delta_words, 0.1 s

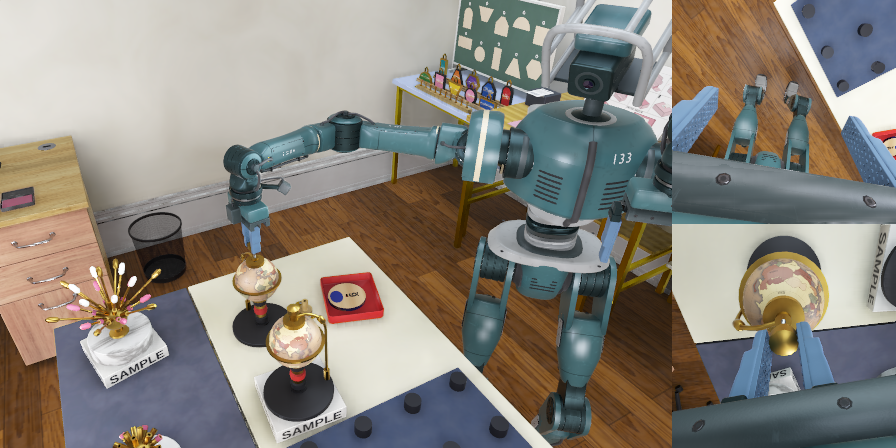R -195 686 955, 0 100 0, 56 0 -83, 23. L 460 467 606, 0 100 0, -96 0 28, 110. Base. Camera 1723, 0 55 83, 100 1 0

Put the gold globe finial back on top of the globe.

R down 5 close 6 L right 0 B500500500
